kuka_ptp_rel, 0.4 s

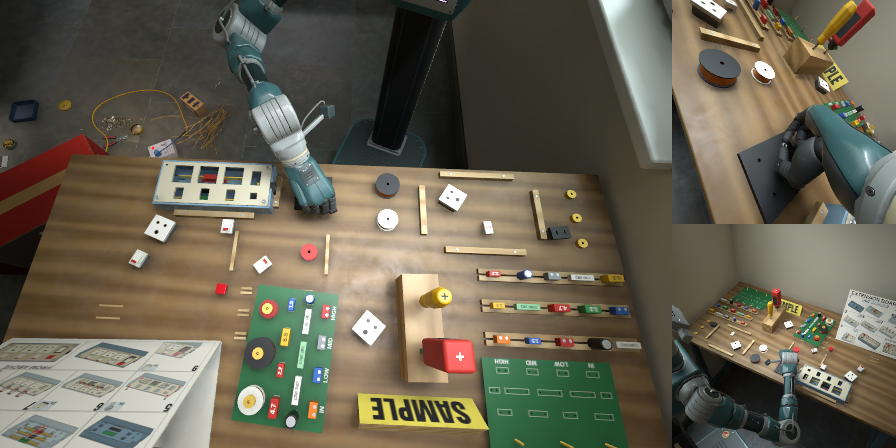R joints 42 38 -48 104 62 -63 -11, 530 -32 4, 5 6 -100, 53 85 8, 0, tips 17 35 106, 19 57 107, 7 44 72, -10 40 65, -21 39 58. Torso joints 644. Base. Camera 776 104 667, -30 -12 -95, -39 92 1

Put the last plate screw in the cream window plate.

PTP_REL {A1 0.71, A2 0.24, A3 0.35, A4 0.65, A5 0.52, A6 -0.93, A7 0.52}
GRIP(0.4)
